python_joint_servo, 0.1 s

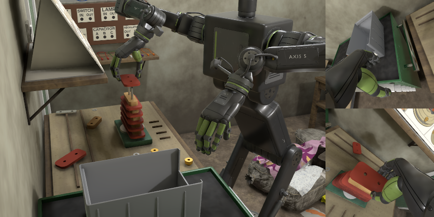R joints 115 48 -99 129 72 -93 98, 427 -177 234, 0 -1 -100, 95 -32 1, 50, tips 16 15 124, 21 80 125, 4 80 125, -13 78 122, -27 84 110. L joints 123 68 -121 120 70 -62 57, 472 291 185, -1 0 -100, -100 0 1, 78, tips 15 0 124, 21 -93 126, 4 -93 125, -13 -94 122, -27 -93 108. Torso joints 464. Base. Camera 1077 854 630, -56 -72 -40, -79 62 -1
right.servo_j([2.010, 0.834, -1.727, 2.250, 1.261, -1.624, 1.712])
right.gripper.move(0.050)
right.move_thumb(0.016, 0.015, 0.124)
right.move_index(0.021, 0.080, 0.125)
right.move_middle(0.004, 0.080, 0.125)
right.move_ring(-0.013, 0.078, 0.122)
right.move_little(-0.027, 0.084, 0.110)
left.servo_j([2.155, 1.193, -2.116, 2.096, 1.221, -1.079, 1.001])
left.gripper.move(0.078)
left.move_thumb(0.015, 0.000, 0.124)
left.move_index(0.021, -0.093, 0.126)
left.move_middle(0.004, -0.093, 0.125)
left.move_ring(-0.013, -0.094, 0.122)
left.move_little(-0.027, -0.093, 0.108)
torso.move(0.464)
base.move(0.000, 0.000, 0.000)

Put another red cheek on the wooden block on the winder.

right.servo_j([1.999, 0.833, -1.731, 2.257, 1.250, -1.622, 1.722])
right.gripper.move(0.035)
right.move_thumb(0.016, 0.039, 0.119)
right.move_index(0.020, 0.065, 0.123)
right.move_middle(0.005, 0.071, 0.124)
right.move_ring(-0.013, 0.074, 0.121)
left.gripper.move(0.079)
left.move_ring(-0.013, -0.093, 0.122)
left.move_little(-0.027, -0.095, 0.108)
